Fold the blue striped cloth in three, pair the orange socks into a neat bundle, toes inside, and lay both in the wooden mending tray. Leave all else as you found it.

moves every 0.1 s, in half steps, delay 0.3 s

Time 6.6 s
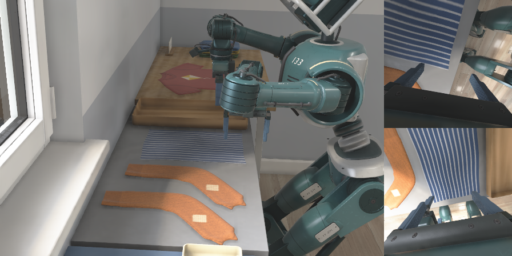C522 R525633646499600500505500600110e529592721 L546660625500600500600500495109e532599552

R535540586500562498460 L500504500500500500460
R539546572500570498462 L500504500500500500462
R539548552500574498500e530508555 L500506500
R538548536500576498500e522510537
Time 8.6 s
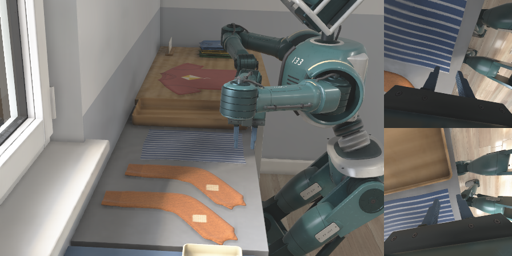C522 R548670677501600500600499495040e541608752 L546670625500600500600500496040e531606551

R500520500 L500518500
hold
L500510500
hold
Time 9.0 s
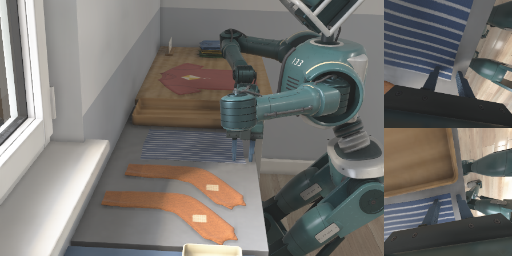C522 R547676677498600500600502496040e540611751 L545677624499600501600501496040e532610551

R500518500501500494461 L500510500498500496460
R496512500 L494508499
R490508501 L490508501500500496500
R490508501 L490508499e500500496
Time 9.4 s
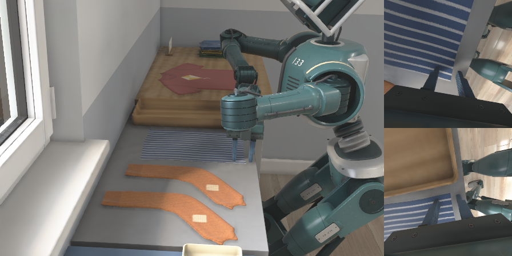C522 R547676677498600500600502497040e540611751 L545678624499600500600501496040e531610551

R490508501498500496500 L492508499e502498498
R490508501 L490508499e500502498
R490508501 L488508499e502502498
L490508499
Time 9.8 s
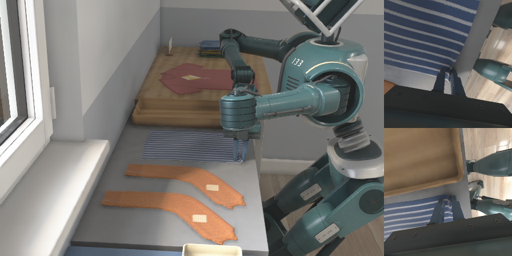C522 R544676677499600500600501497008e540610751 L542677624499600500600501496007e531609551

R496508502
hold
hold
hold
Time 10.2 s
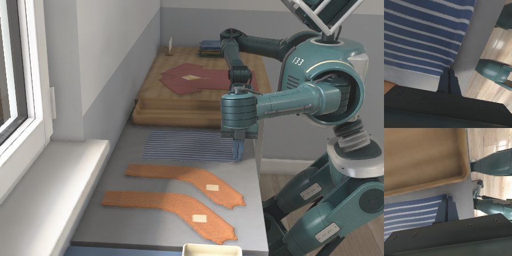C522 R543676677500600500600500497003e541610751 L541677624500600500600500496002e532609551

hold
R492484501500500496500 L492484499500500496500
R482460502499500492500 L484460498501500492500
R472438501499500488500 L474438499499500488500
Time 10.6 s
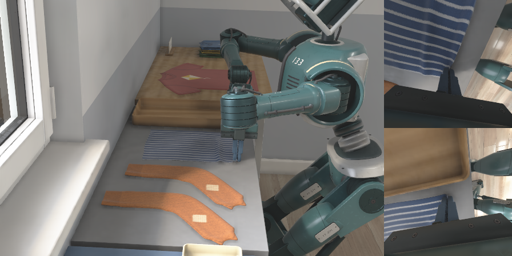C522 R543676677500600500600500497003e541610752 L541677624500600500600500496002e532609551

R464430500500500484500 L464430500498500484500
R450440501500500480500 L448438501498500480500
R435454503500500478500 L438452502500500478500
R427472502501500476500 L429474503501502476500
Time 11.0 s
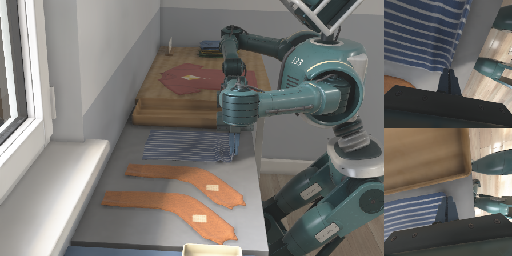C522 R538666678507600500600493497003e541605752 L536667624507600500600493497002e533604549

R423492502499500476500 L425494502499502476500
R425518502498500478500 L427516502498500478500e478514538
R431538505500500480500 L432536501500500480500e478520542
R441552504502500484500 L439552502500500482500
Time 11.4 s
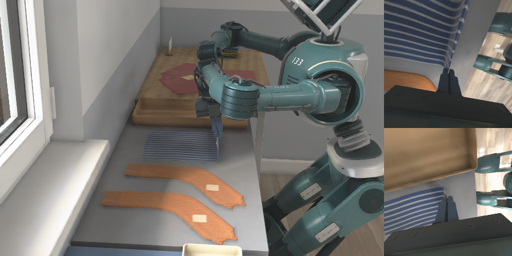C522 R524657678524597499597476497003e538604747 L522659625524597500597476496002e530604554

R451560503501500486500 L450560501499500486500
R466558502501500490500 L466556500499500492500
R480546502500500496500 L482546500498498496500
R492526501 L492526499
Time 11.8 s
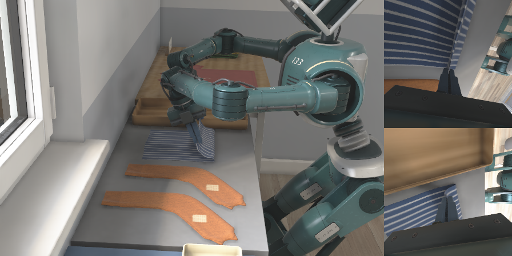C522 R509665678539592499592461497003e532611738 L507667625539592499592461496002e525610563

L498510500500500500500
hold
hold
R490502501500500516538 L490500501500500518538
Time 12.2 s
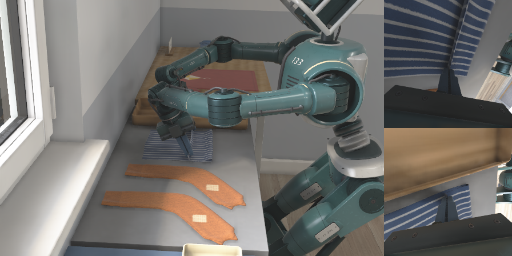C522 R505673679542591499591458497003e531615735 L504675626542591499591458497002e525614566

R480502500500500534500e511478527 L478502500500500534500
R470504501502500542500e511476525 L468504501500500540500e506478479
R460508502502500540500e508484519 L460506502502498540500
R452506501500500534500 L451504503502498536500
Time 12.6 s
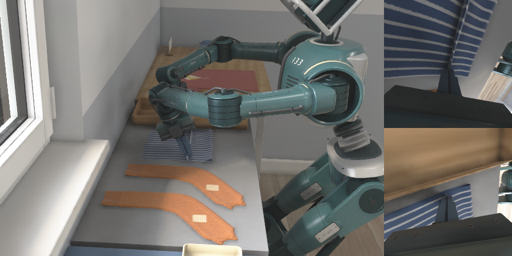C522 R504673679534594499594466497007e533612738 L502675626534594499594466496011e525612563

R448500501501500528500 L448500501501500528500
R439486502500500518500 L441486502500500516500
R432474501499500508500 L433474503499500508500
R419464502 L421464504
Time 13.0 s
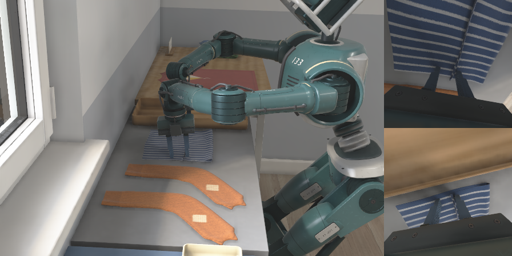C522 R495674679506600500600494497041e534610740 L493676626506600500600494497040e526609561

R411458501 L413458505e484480555
R421460502 L423464502
R441470502 L441472502
R470484501 L470486501
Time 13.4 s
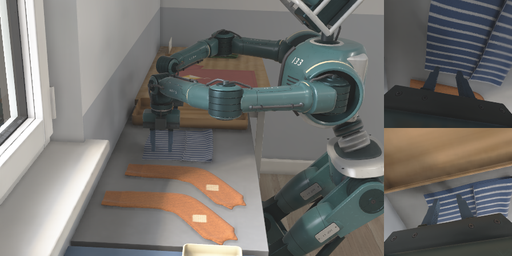C522 R478668679501600500600499497041e530607731 L476669627501600500600499497040e523607570

hold
L500500500
hold
R500506500 L500504500
